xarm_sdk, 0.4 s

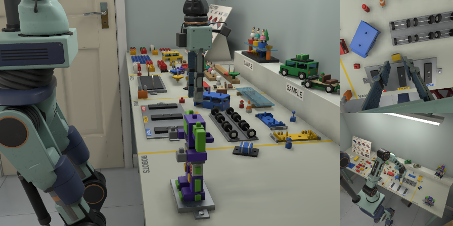R 438 -130 75, 0 -1 -100, 11 -99 1, 39. Base. Camera 229 -1120 349, 13 94 -32, 99 -14 -1
arm.set_servo_cartesian([438.0, -129.9, 74.5, 179.5, 0.3, 6.3])
arm.set_gripper_position(238)
base.move(0.0, 0.0, 0.0)

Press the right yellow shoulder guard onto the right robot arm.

arm.set_servo_cartesian([438.0, -129.9, 70.5, 179.7, 0.1, 6.0])
base.move(0.0, 0.1, 0.0)
